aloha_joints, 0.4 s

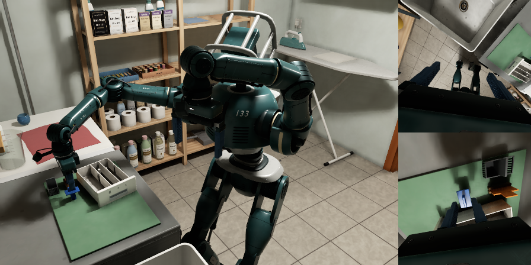R joints 111 52 -123 72 -73 78 36, 535 -409 80, 0 0 -100, -38 -93 0, 32. L joints 144 11 -132 54 -34 104 -150, 494 139 406, 0 0 -100, 0 -100 0, 110. Torso joints 355. Base. Camera 1072 559 824, -72 -51 -47, -58 81 -1
[2.519, 0.185, -2.298, 0.936, -0.587, 1.824, -2.621, 1.00, 1.932, 0.907, -2.154, 1.253, -1.267, 1.369, 0.636, 0.29, 0.355, 0.000, 0.000, 0.000]

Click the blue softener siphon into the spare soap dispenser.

[2.519, 0.186, -2.298, 0.936, -0.587, 1.823, -2.621, 1.00, 1.903, 0.907, -2.156, 1.255, -1.273, 1.339, 0.648, 0.00, 0.355, 0.000, 0.000, 0.000]
